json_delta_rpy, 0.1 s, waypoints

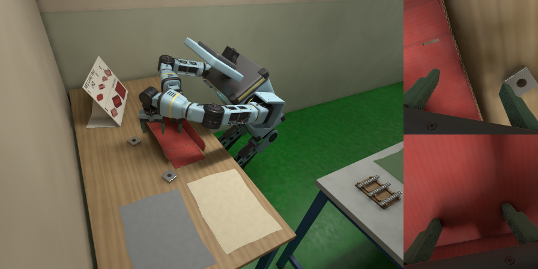R 458 -30 815, 0 0 -100, 4 -100 0, 89. L 623 69 902, -3 1 -100, 88 -47 -3, 87. Base. Camera 878 1029 1688, -38 -68 -63, -89 45 6

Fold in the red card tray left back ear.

{"right": {"position": {"x": 1.2, "y": -0.5, "z": -13.0}, "rotation": {"roll": 0.0, "pitch": 0.3, "yaw": -0.2}}, "left": {"position": {"x": 4.4, "y": 26.3, "z": 0.6}, "rotation": {"roll": 0.1, "pitch": -0.5, "yaw": -9.9}, "grip": 0.85}, "base": {"forward": 0.2, "left": -0.5, "turn_left": 0.0}}
